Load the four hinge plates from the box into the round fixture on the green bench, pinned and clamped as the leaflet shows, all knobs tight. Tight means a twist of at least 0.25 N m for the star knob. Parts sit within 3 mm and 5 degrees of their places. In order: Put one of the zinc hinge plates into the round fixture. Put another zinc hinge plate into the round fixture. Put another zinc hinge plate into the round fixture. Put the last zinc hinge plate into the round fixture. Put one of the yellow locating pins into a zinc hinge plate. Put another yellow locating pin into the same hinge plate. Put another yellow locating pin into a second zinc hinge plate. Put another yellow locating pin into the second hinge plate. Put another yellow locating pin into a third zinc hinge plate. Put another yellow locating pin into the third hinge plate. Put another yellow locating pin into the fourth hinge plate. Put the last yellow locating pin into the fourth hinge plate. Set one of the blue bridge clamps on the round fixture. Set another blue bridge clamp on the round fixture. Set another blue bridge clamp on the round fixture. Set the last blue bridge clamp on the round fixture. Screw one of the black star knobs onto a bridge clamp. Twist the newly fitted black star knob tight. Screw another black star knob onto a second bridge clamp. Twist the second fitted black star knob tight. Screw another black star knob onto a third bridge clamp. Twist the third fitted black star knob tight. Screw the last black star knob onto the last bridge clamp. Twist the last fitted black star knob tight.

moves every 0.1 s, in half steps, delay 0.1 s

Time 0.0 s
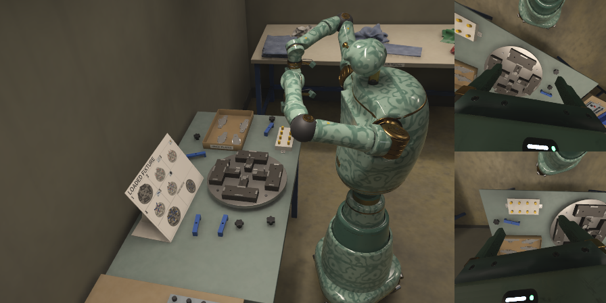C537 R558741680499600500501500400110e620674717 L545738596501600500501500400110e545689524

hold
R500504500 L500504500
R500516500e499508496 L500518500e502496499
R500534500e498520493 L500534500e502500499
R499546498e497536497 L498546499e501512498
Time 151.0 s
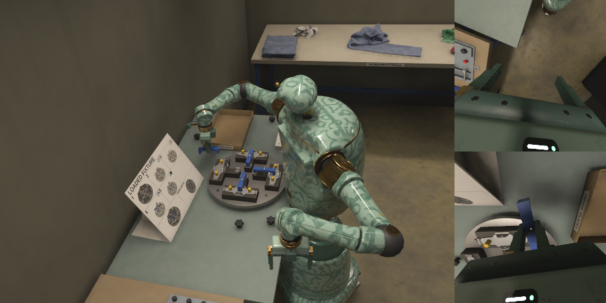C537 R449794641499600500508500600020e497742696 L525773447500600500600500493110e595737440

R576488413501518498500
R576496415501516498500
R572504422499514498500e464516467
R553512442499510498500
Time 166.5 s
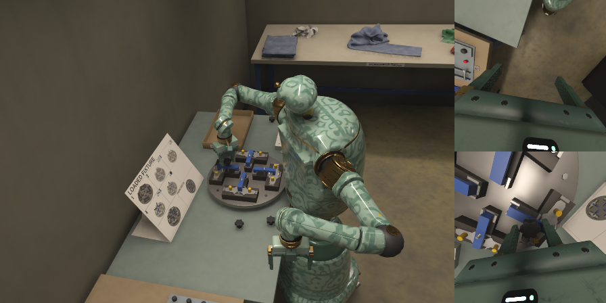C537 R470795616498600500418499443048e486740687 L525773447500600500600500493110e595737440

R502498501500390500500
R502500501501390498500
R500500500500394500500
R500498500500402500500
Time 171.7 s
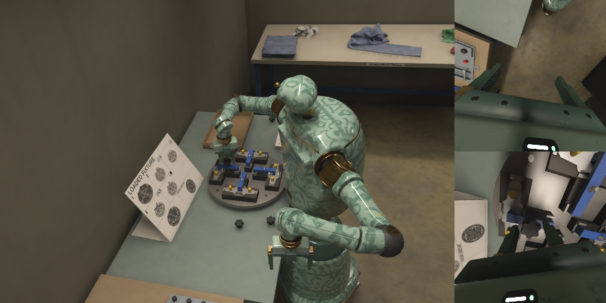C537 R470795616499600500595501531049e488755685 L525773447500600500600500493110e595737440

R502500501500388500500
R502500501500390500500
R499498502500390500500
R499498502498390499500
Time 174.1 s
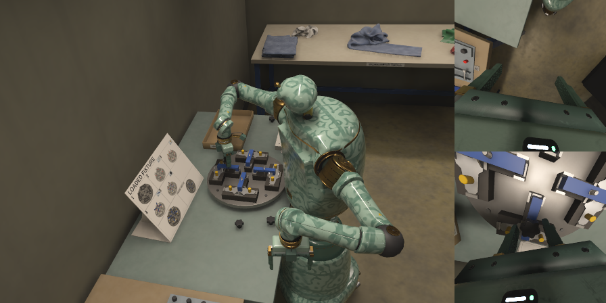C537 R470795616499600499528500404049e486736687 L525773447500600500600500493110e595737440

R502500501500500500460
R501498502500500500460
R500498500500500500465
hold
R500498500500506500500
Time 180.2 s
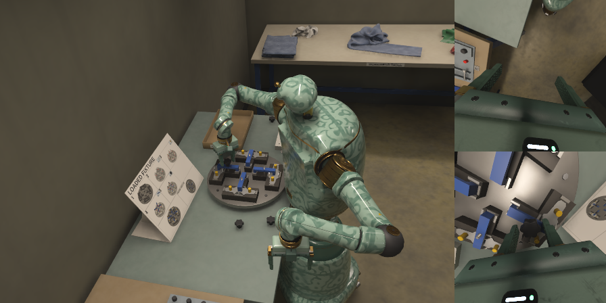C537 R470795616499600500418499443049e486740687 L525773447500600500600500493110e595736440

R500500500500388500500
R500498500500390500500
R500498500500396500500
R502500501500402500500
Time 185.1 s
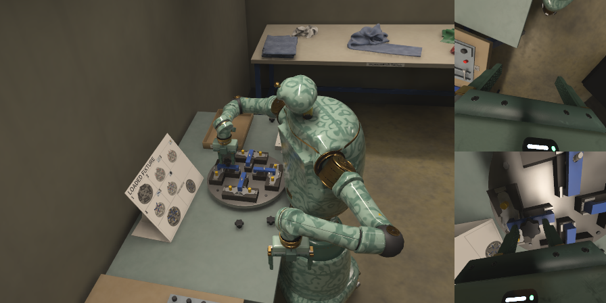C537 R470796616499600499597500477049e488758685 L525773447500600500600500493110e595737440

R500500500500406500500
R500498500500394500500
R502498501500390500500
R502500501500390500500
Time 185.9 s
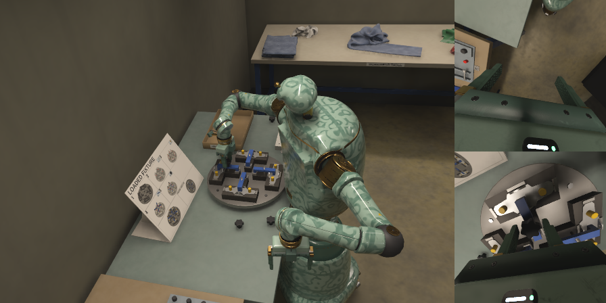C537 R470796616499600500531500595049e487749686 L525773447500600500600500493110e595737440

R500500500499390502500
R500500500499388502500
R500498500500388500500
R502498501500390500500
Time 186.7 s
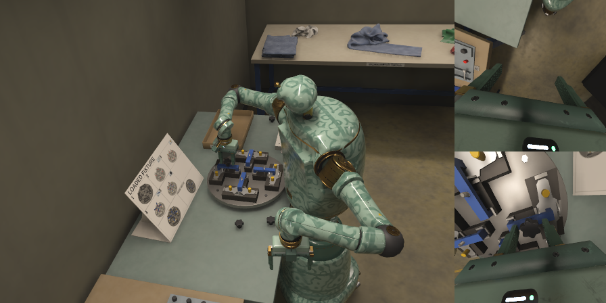C537 R470796616498600500403499522049e486743687 L525773447500600500600500493110e595737440

R500500500500388500500
R502500501500390500500
R502498501500390500500
R500498500500390500500
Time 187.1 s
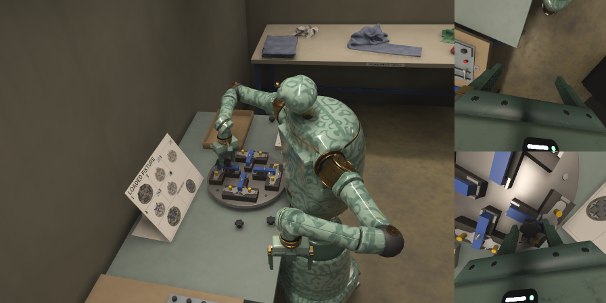C537 R470796616498600499418498443049e486740687 L525773447500600500600500493110e595737440

R500500500500390500500e498480499
R500500500500390500500
R502498501500398500500
R500498500500414500500
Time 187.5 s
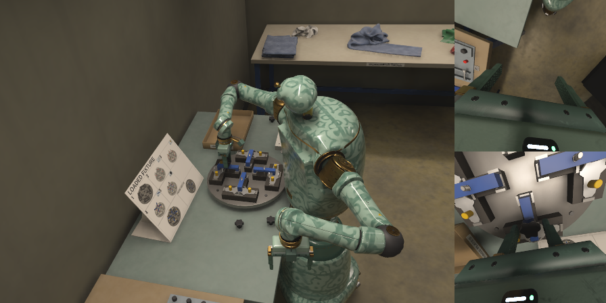C537 R470796616499600499487499401049e486737687 L525773447500600500600500493110e595737440

R500500500500448500500
R500500500502482501500
hold
R502498501500500500460
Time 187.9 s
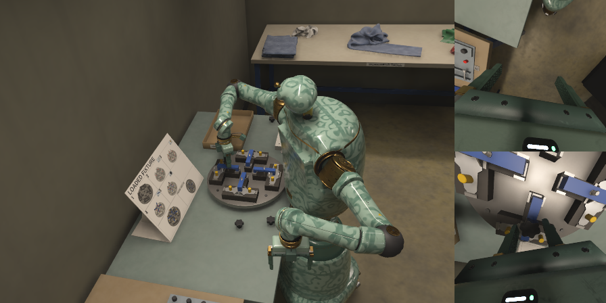C537 R470796616499600499528500404049e486735687 L525773447500600500600500493110e595737440

R502498501500500500460
R502500501500500500465
hold
R502500501500506500500
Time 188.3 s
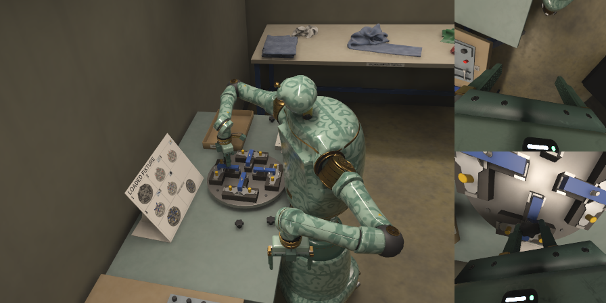C537 R470796616499600500528500404035e486735687 L525773447500600500600500493110e595737440

R502500501500536500500
R502500501500568500500
R502500501500588500500
R502500501500598500500
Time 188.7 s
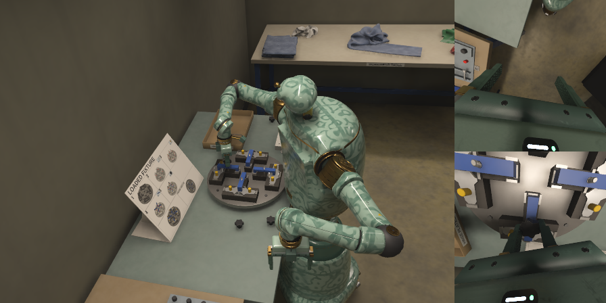C537 R470796616499600500502500400035e486736687 L525773447500600500600500493110e595737440

R502500501500604500500
R502500501500604500500
R502500501500602500500
R500500500500602500500
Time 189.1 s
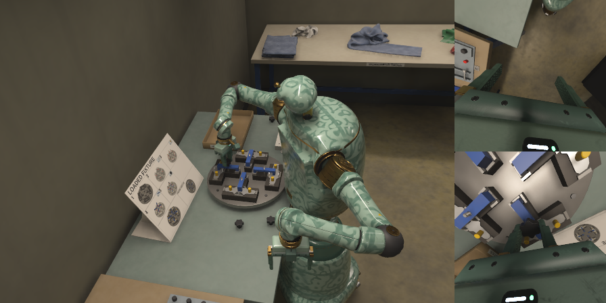C537 R470796616499600500433499426035e486739687 L525773447500600500600500493110e595737440

R500500500500604500500
R500500500500604500500
R500500500500602500500
R500500500500602500500
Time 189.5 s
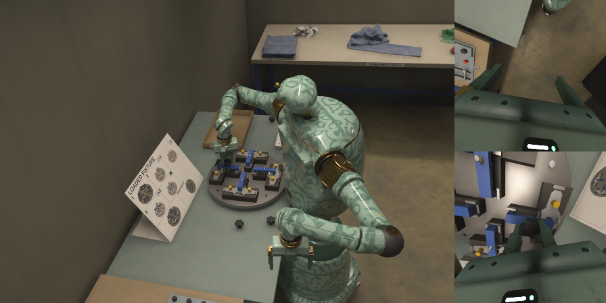C537 R470796616499600500400499493035e486742687 L525773447500600500600500493110e595737440

R500500500500602500500
R500500500500604500500
R500500500500604500500e502506501
R500500500500602500500
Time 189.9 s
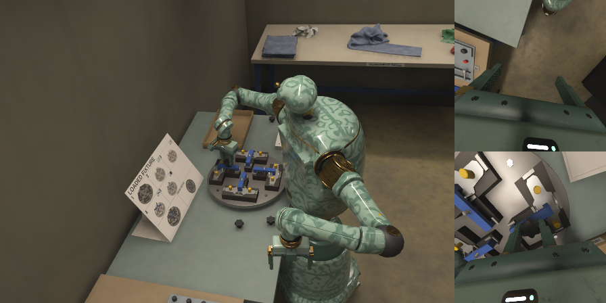C537 R470796616499600500424499565035e487745687 L525773447500600500600500493110e595737440

R500500500500602500500
R500500500500604500500
R500500500500604500500
R500500500500602500500
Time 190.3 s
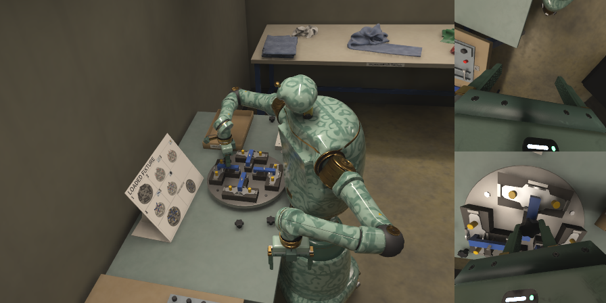C537 R470796616499600500490500600035e487747687 L525773447500600500600500493110e595736440

R500500500500602500500
R500500500500602500500
R500500500500600500500
R500498500500594500500
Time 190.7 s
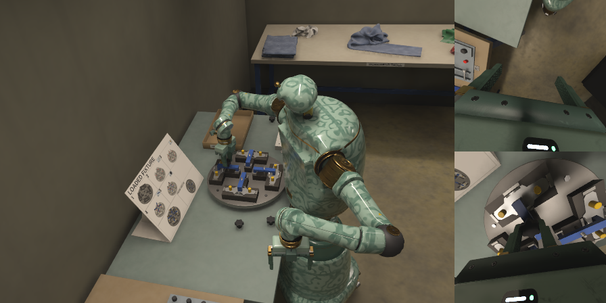C537 R470796616499600499562501578035e487751686 L525773447500600500600500493110e595736440

R500498500500586500500
R500498500500578500500
R500498500500564500500
R500498500500550500500
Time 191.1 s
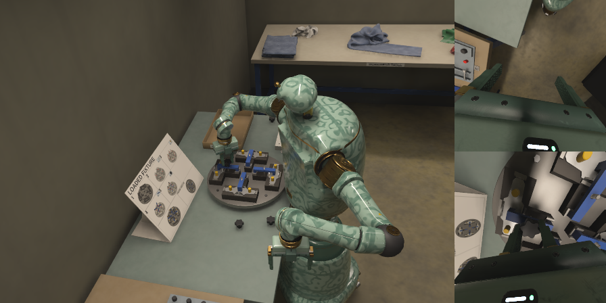C537 R470796616499600499597501526035e488754686 L525773447500600500600500493110e595736440

R500498500500530500500
R500498500500514500500
hold
hold
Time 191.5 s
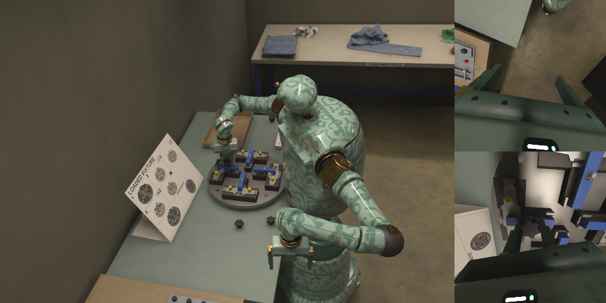C537 R470796616499600499600501504035e488756685 L525773447500600500600500493110e595736440

R500498500500504500514
hold
hold
R502500501
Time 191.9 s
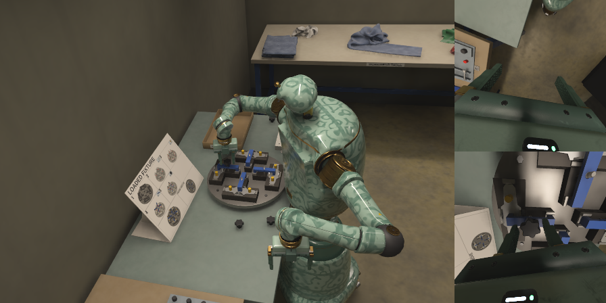C537 R470796616499600499600501502049e488756685 L525773447500600500600500493110e595736440

R502498501
R502480494500494500500
R503464482500484500500
R508472450500460500500
R513488416500434500500
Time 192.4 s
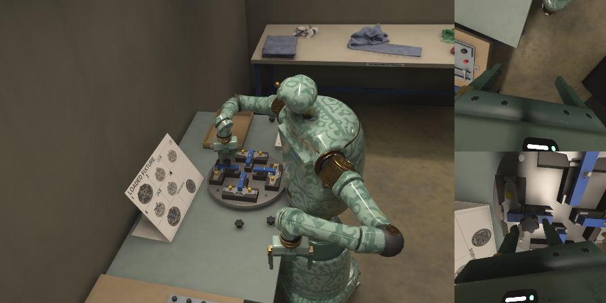C537 R471792614499600499600501507049e486754684 L525773447500600500600500493110e595736440

R514498406500420500500
R513502408500418500500
R513504414498418499500
R513506416498418499500
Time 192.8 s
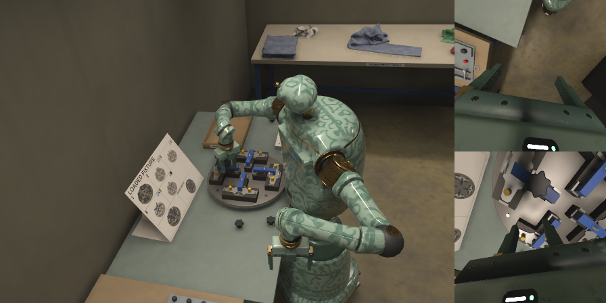C537 R473791596499600500581500558049e474753666 L525773447500600500600500493110e595736440

R512508418498418499500
R512510420498418499500
R511512422498418499500
R511512422498418499500
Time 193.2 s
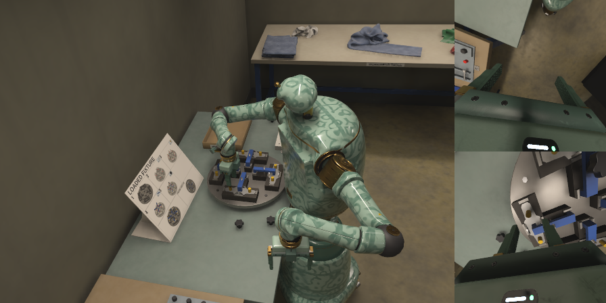C537 R476792578500600500532500595049e467751649 L525773447500600500600500493110e595736440

R512514420498418499500
R512518420498418499500
R512522418498418499500
R513526416496418499500
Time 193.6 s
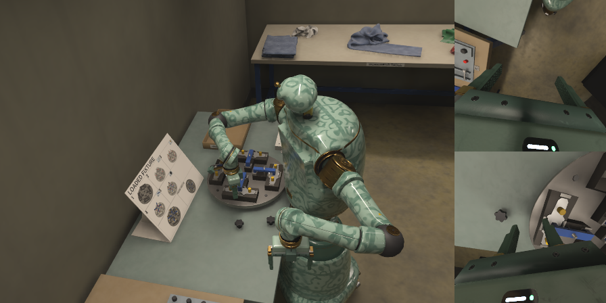C537 R478796561500600501471499596049e464747631 L525773447500600500600500493110e595736440

R512534418496420499500
R512542427498426499508
R508542448498444501500
R504536472496464501500
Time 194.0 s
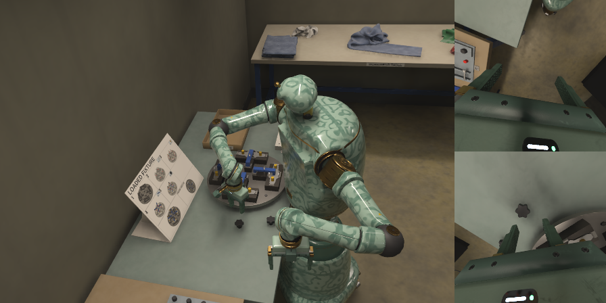C537 R481803544500600502423499563057e466746614 L525773447500600500600500493110e595736440

R503520490496482499500
hold
R500500500
hold
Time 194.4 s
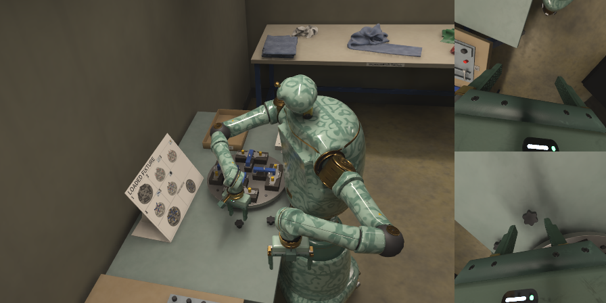C537 R481808540500600500413500549057e467748611 L525773447500600500600500493110e595736440

hold
hold
R501498502
hold
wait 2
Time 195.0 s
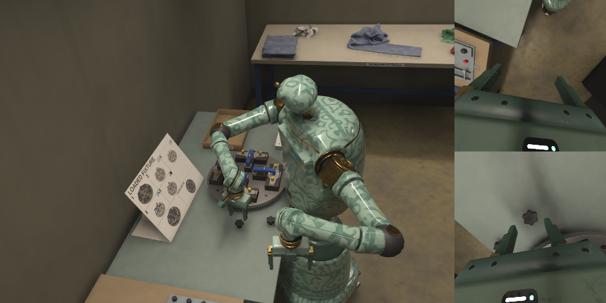C537 R481808540500600500413500550057e467748611 L525773447500600500600500493110e595736440

R502516501e502518501
R501532502
R501544502
R502546501
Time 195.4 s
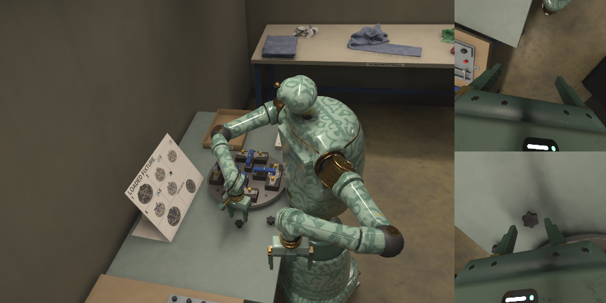C537 R481813540500600500413500550057e467751611 L525773447500600500600500493110e595737440

R502540501
R500530500
R502518501
hold
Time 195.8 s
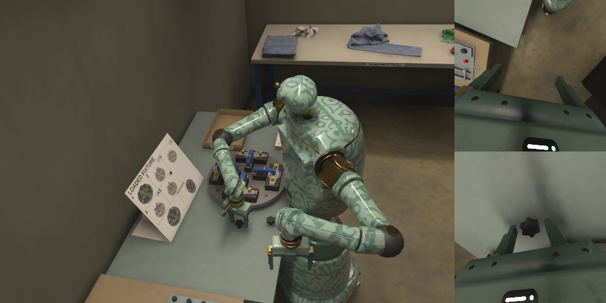C537 R481821540500600500413500550057e469756611 L525773447500600500600500493110e595737440

hold
R500498500500500500460
R500498500500500500460
R500498500500500500460
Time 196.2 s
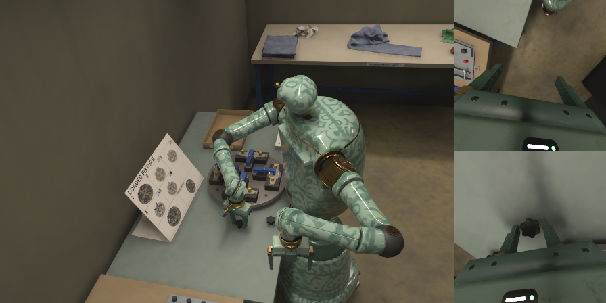C537 R481821540500600500413500550035e469757611 L525773447500600500600500493110e595737440

R500500500500500500490
R500496500500500500490
R499482502500496500490
R499466502500490500500
R496452505500480500500
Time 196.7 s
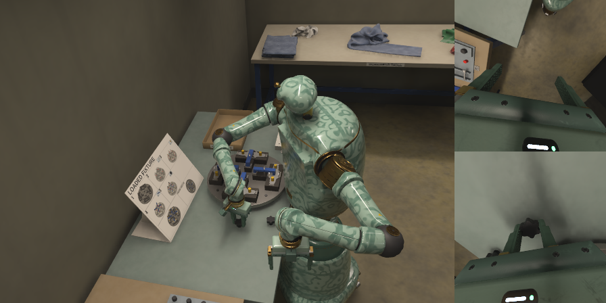C537 R481818540500600500412500548035e469756611 L525773447500600500600500493110e595737440

R494444507500470500500
R491442510500464500500
R489444511500464500500
R486444513500464500500
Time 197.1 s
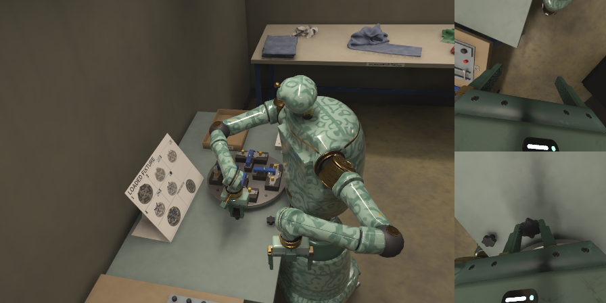C537 R480807542500600500404500527035e466747613 L525773447500600500600500493110e595737440

R486446513500466500500
R486446515501466498500
R486448515501468498500
R486460513500476500500
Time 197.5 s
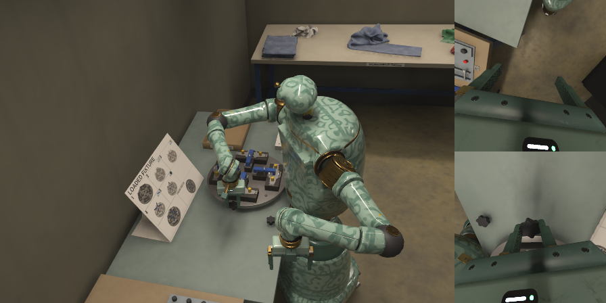C537 R477795545500600500400500501035e465737616 L525773447500600500600500493110e595737440

R489474509500486500500
R495488505500494500500
hold
hold
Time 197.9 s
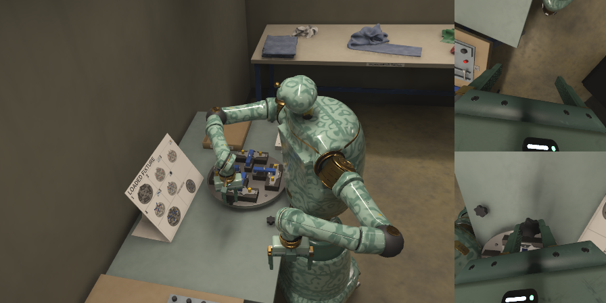C537 R475791547500600500400500491035e464732618 L525773447500600500600500493110e595737440

B497501497
B489504486
B478510472
B468515459
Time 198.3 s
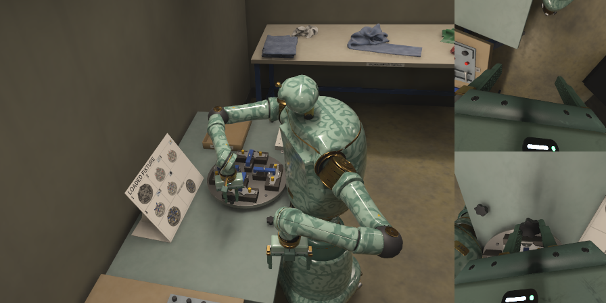C537 R477791549500600500400500494035e467732620 L524773448501600500599499490110e594737439

B462518450
B459519447
B460518449
B465516455
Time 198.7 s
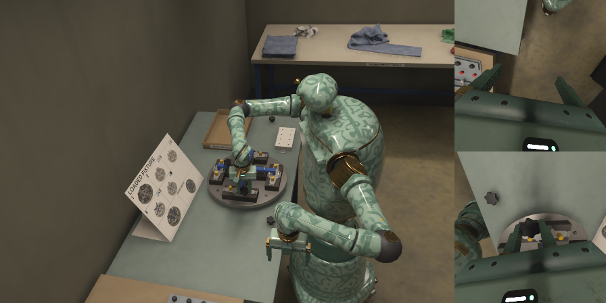C537 R492791561500600500400500509035e491732632 L524773454500600500597500475110e592737435

B474512466
B485507480
hold
hold
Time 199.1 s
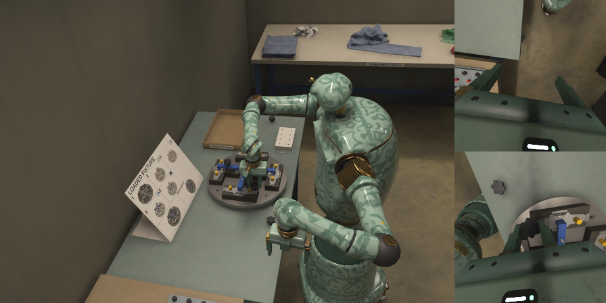C537 R501790566500600500402500517035e509732638 L524773457500600500594500467110e589737432

hold
hold
R498498508500486500500
R491498516500470500500
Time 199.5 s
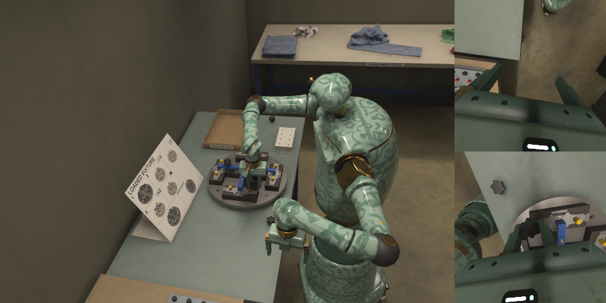C537 R501791566500600500401500516035e509732638 L524773457500600500594500467110e589737432

R484498527500448500500
R480496534500430500500
R479496538500418500500
R480496536500414500500
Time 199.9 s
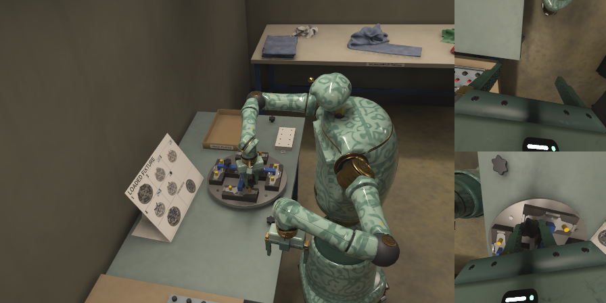C537 R497790572500600500404500473035e510729642 L524773457500600500594500467110e589737432

R480496536500412500500
R480496536500412500500
R480498536501412498500
R480498536501414498500
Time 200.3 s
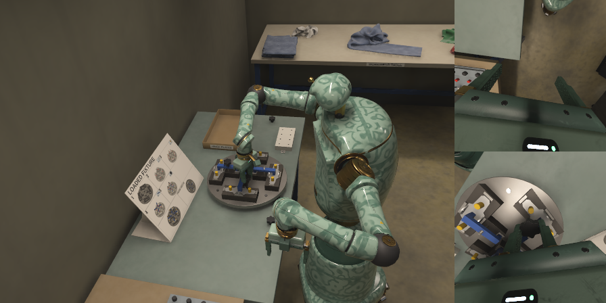C537 R493790580500600500440500420035e511724648 L524773457500600500594500467110e589737432

R480498536500414500500
R480500536498420499500
R484502529500438500500
R488504520500460500500
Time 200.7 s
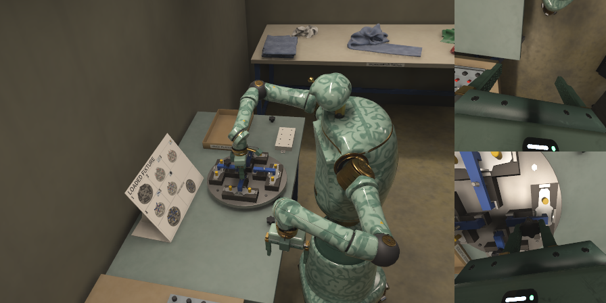C537 R488790587501600500497500400035e513721653 L524773457500600500594500467110e589737432

R495502509500480500500
hold
hold
hold
hold
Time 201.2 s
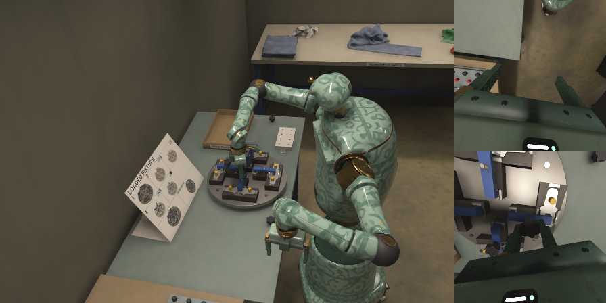C537 R487790589500600500510500401035e514721655 L523773457500600500594500467110e589737432

hold
R502500501
R504500501500498500500
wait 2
R500498500
R500500500
R500506500499500502500
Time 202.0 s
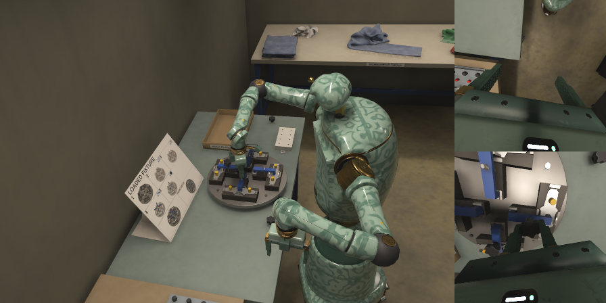C537 R487790589500600500511500401035e514721655 L523773457500600500594500467110e589737432

R500514500499500504500
R500518500
R502518501
hold
